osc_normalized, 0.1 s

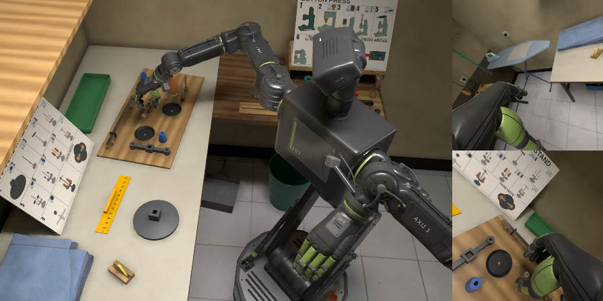R 266 -669 150, -1 -1 -100, 82 -58 0, 40, tips 15 19 124, 21 74 125, 4 74 125, -12 75 122, -28 77 109. L 341 255 448, 0 -1 -100, -100 0 0, 96, tips 15 12 123, 21 -106 124, 4 -106 125, -13 -107 122, -28 -104 102. Base. Camera 793 489 1311, -41 -52 -75, -80 60 2

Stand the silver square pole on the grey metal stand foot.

[0.020, -0.028, -0.001, 0.003, -0.001, -0.014, 0.17, 0.000, 0.000, 0.000, 0.000, 0.000, 0.000, 0.000, 0.000, 0.000, 0.000, 0.000, 0.000, 0.000, 0.000, 0.000, 0.000, 0.000, 0.000, 0.000, 0.000, 0.000, -1.00, 0.000, 0.000, 0.000, 0.000, 0.000, 0.000, 0.000, 0.000, 0.000, 0.000, 0.000, 0.000, 0.000, 0.000, 0.000, 0.000, 0.000, 0.000]
